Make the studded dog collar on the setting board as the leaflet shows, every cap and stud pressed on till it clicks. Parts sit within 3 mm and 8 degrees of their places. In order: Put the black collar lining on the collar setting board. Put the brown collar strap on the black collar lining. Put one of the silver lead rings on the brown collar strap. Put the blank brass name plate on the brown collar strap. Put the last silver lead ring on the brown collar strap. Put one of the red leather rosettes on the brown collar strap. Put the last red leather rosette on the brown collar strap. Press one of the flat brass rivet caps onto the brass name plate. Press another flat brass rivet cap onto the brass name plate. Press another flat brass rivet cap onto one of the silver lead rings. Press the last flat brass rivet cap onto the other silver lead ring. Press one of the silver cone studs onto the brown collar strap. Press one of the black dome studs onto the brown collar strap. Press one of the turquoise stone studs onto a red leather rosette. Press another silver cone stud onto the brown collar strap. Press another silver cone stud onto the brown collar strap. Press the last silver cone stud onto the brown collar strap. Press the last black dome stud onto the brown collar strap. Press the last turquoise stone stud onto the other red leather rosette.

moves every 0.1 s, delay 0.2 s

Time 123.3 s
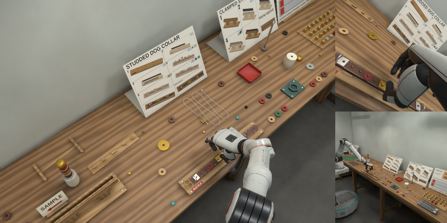C558 R561825407496600505433493574009t524544655i525589656m509561605r486557594l470555584e556702309

R485499550500494500500
R485503551501493500500
R488510543502494500500
R491518532502497501500
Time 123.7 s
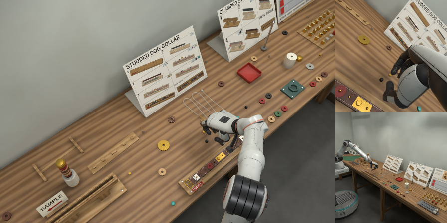C558 R555824428496600503426495567009t524545655i525589656m509561605r486557594l470556584e557713325

R494522519502498501500
R498521508
R499515502
R500507499
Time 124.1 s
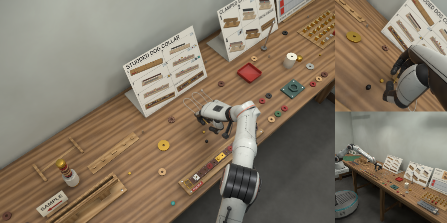C558 R552832441495600503422494563009t524545655i525589656m509561605r486557594l470556584e558724334

hold
hold
hold
hold
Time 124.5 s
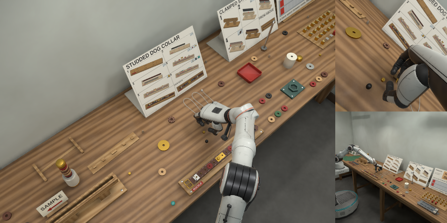C558 R552835441495600504423493563009t524545655i525589656m509561605r486557594l470556584e558724334

hold
hold
R499499498
hold
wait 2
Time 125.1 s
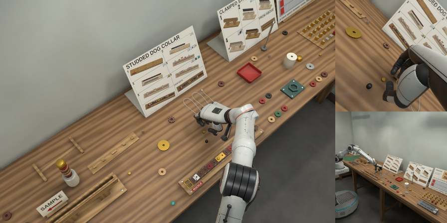C558 R552835441495600505423493563009t524545655i525589656m509561605r486557594l470556584e558724334

R497504497
R494509496
R494512496
R497512496
R498511497
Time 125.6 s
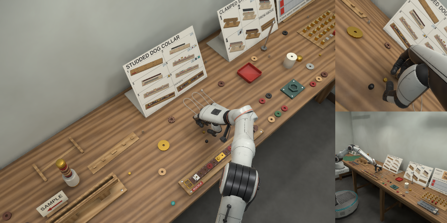C558 R550838440495600504423493563009t524545655i525589656m509561605r486557594l470556584e558724335

R499509499
hold
R500500499
hold
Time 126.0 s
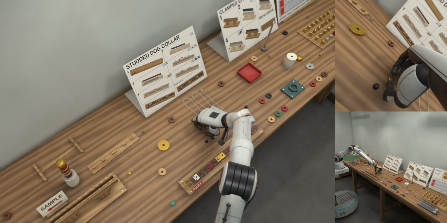C558 R549842440495600504423493563009t525545654i525589656m509561605r486557594l470556584e558726336

hold
R500498499t500504500i501495500
R500497499
R500497499t500504500i501495500
Rt500503500i500495500
Ri500495500
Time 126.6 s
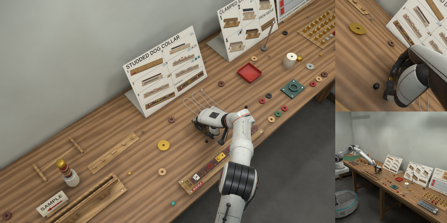C558 R549842440495600504423493563004t525548654i526585657m509562605r486557594l470556584e558726336

Rt500503500i500495500
Rt500503500i501495500
Rt500504500i500498500
Rt500501499i500498499m500500499
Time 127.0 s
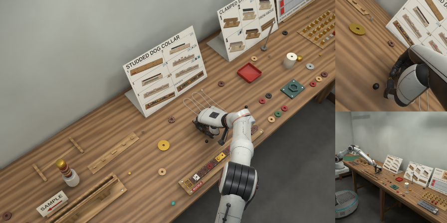C558 R550842440495600505423493563000t524551655i526579657m509562605r486557594l470556584e558726336

Rt500502498i500496497m500500496r500500497l500500498
Rm500499495r500500496l500500496
Rt501504498i501495498m500500495r500500496
R500498499t501505498m500500495r500500496l501501496
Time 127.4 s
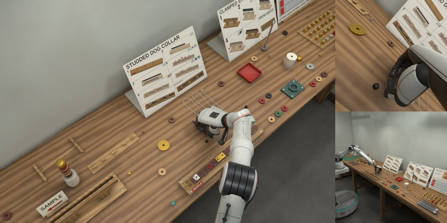C558 R550842440495600505423493563000t524551654i526578656m509561602r486557591l470556582e558726336

R500490499t501506498i501495498m500500495r500500496l501501497
R500481499t500504499i500497499m500500496r500501496l501501497
R500474498t500503499m500501497r499501496l500501497
R500473497r499501498
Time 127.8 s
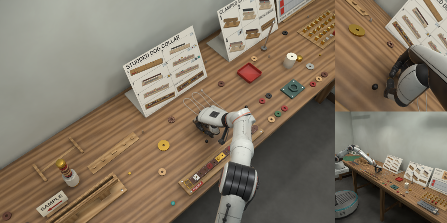C558 R550838440495600505423493563000t525552655i526578657m509561596r486557586l470557578e557724334

R503473494r499502499
R506476488499501500500i501497498
R513480476499504500500
R520485466500506500500i501496498
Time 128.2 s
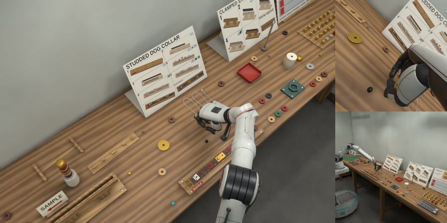C558 R551827437495600505423493564000t525551655i526578657m509562594r486559584l469558576e557718329

R526492458500507500500t500504498m500500499r500500499
R528497454499507500500m500501498r500501498l500501499
R528502453499507500500t500505498i500495497m500501497r500501497l500501498
R525506457499506500500i501494497m500501497r500501497l500501498
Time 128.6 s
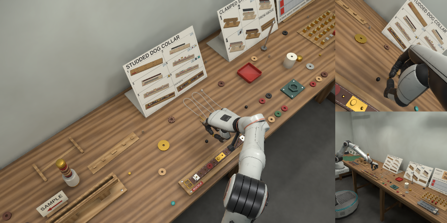C558 R561823421496600506430493571000t525552655i526578657m509563593r486559583l469558575e558707316

R517512470499504500500t500506497r500501497l500501498
R508515484m500500498
R502510494t501506497
R500503498t501505498
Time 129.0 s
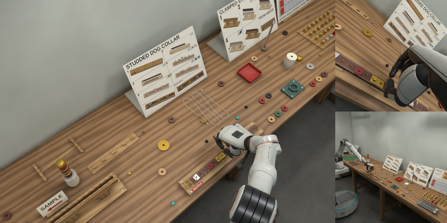C558 R569828407495600506435492576000t525552655i526578657m509564589r486561580l469559572e560703310

Ri501495497
Rt500503499i500497498m500500501r500500501l501499501
R500500499m500500503r500499502l501499502
R498504497m500499504r500499503l501499503
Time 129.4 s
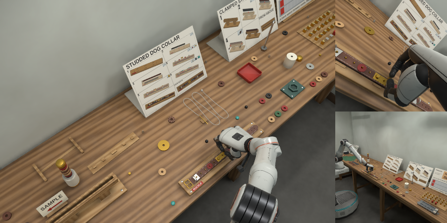C558 R569829407496600506435493575000t525551655i526578657m510564589r486561580l469559573e560703310

R497508495m500499504
R497509496
R498508498
R498506500
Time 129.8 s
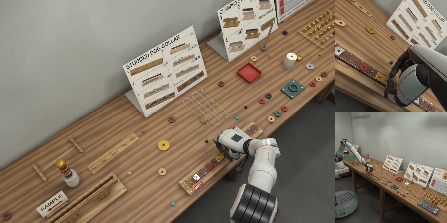C558 R569832406496600506435493575000t525551655i526578657m510562594r486560583l469558575e561704311

R498505500r500499501l501499501
hold
hold
R500505499t500505498i501495498r500501500
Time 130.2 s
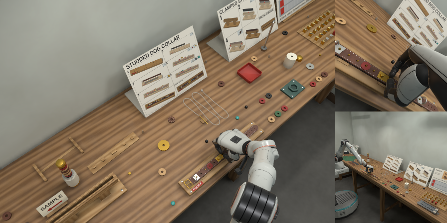C558 R568833406496600506435493575000t525551655i526578657m510562594r486559584l470557576e561704312

R500508499t500507497i501493497m500501499r499501499l500501499
R499511499t501510496i502490495m500501498r499501497l500501498
R499512499t501512496i502489495m500501497l500501498
R499513499t501513496i502488495m500501497r500501497l500501498
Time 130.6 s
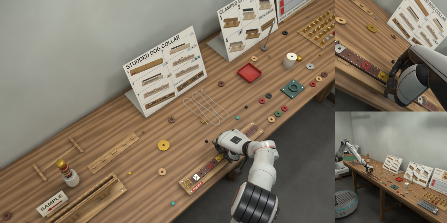C558 R568834406495600506435492576000t525551653i526578656m510563593r485560583l469558575e561705312

Rl500501498
Rr500501498
hold
R499512499499500500500t501510497i502491496m500500499
R499508499t500503499i500497499m500500499
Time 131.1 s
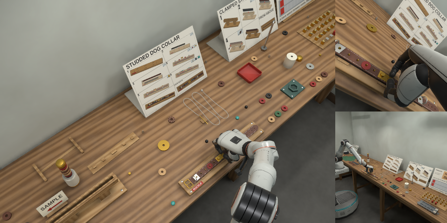C558 R568834406495600506435492576000t525551653i526578656m510564590r486561580l469559572e561705312

R499504499t500499500i500501500m500500501r500500501
R499503499t500498500m500500501
Rt500498500i500502500
Rt500497501i499503501
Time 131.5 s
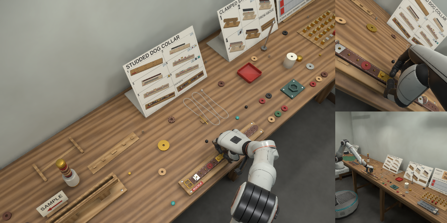C558 R568834406495600505435493576000t525550653i526579655m510564590r486561580l469559572e561705312

Rt500494501i499508501m500499502r500499502l500499502
Rt500493501i499510501m500499507r500497505
Rt500494502i499510501m499500508r500496506l501497507
Rt499495502i499503500m499500509r500498509l501499504
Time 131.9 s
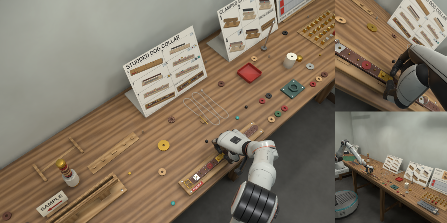C558 R568835406495600505435493576009t525545653i525587656m510563593r486559583l468558574e561705312

Rt500498501i500499500m499499507l502497505
Rt500502500m500498506r500501505l501498504
R499500499t500504500m500500503
Rm500500502r500500502l500500502
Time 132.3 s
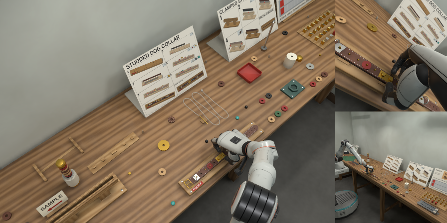C558 R568835406495600505435493576013t524541655i525590657m509562603r486557592l470555581e561705312

Rt500504499l501501502
hold
Rl500501502
R499494500t501504499l500500501
R499485500t501505499
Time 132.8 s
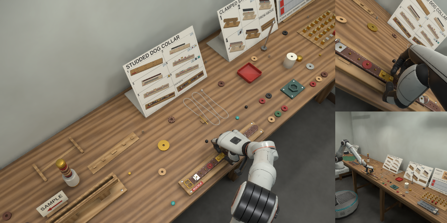C558 R568835406495600505435493576011t524543655i525589657m509561605r486557594l470556584e562705312

R495478500t501505498
R490476499t500501499
R479480496t500498500
R467485494499500501500
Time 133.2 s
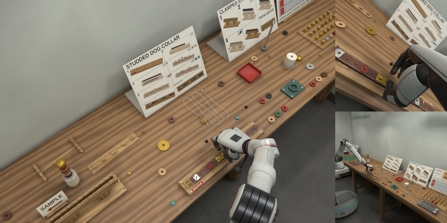C558 R566828406496600505435493576007t525547654i525589657m509561605r486557594l470555585e559702309

R456490492498500502500
R449492491498500502500
R445493490498500502500
R444494490499500502500
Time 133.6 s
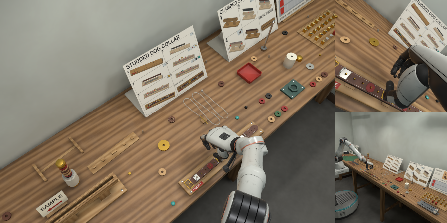C558 R549823403494600503435494576009t525545654i525589657m509561605r486557594l470555585e551697303

R446495490499500503500
R445495490498499503500
R445497490498499503500
R445499490499500503500
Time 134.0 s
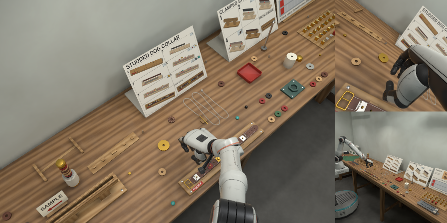C558 R522821398491600500435494576009t525545654i525589657m509561605r486557594l470555585e543694298

R444501490499500503500
R444502490499500503500
R445504490499500503500
R446505490499500503500
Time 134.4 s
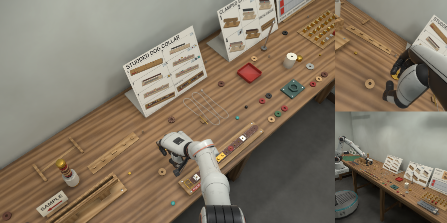C558 R500821394489599498435494576009t525545654i525589657m509561605r486557594l470555585e536693296

R447507490499500503500
R447507490499500503500
R453511492499500503500
R466518494
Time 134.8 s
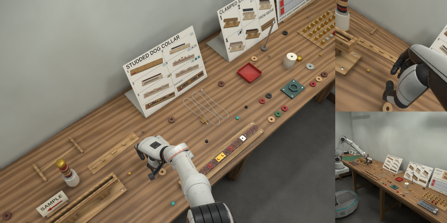C558 R476825390486599495435494576009t525545654i525589657m509561605r486557594l470555585e530694297

R480523496
R491523498
R499516500
R501507500
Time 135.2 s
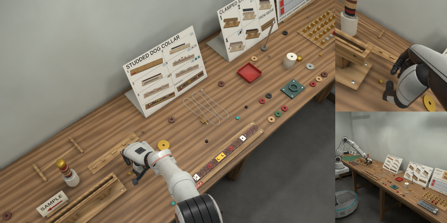C558 R466834388485599494436494576009t525545654i525589657m509561605r486557594l470555585e524697303

hold
hold
hold
hold
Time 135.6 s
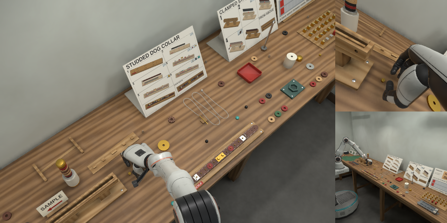C558 R466836388484599495436493576009t525545654i525589657m509561605r486557594l470555585e524698305

R502499500
hold
hold
hold
R496503497503500496500
